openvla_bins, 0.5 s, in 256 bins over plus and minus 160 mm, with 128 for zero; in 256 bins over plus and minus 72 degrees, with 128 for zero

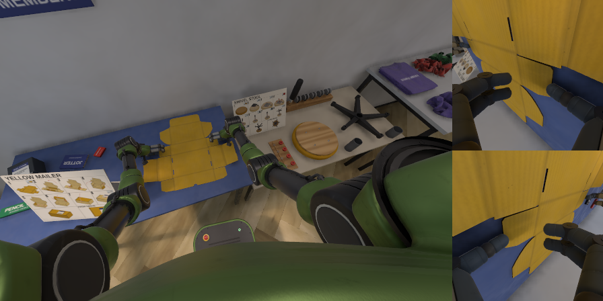R -77 -65 1040, -71 34 61, -66 -2 -75, 46, tips 0 -34 130, 12 29 130, -12 29 130. L -398 6 998, 62 3 79, -75 33 57, 46, tips 0 34 131, 12 -29 131, -12 -29 131. Base. Camera 903, 0 -49 -87

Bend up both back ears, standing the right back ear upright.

116 118 104 128 128 128 82 128 131 128 128 128 128 128 128 128 140 113 107 128 128 128 82 128 125 127 128 128 128 128 128 128 128 128 128
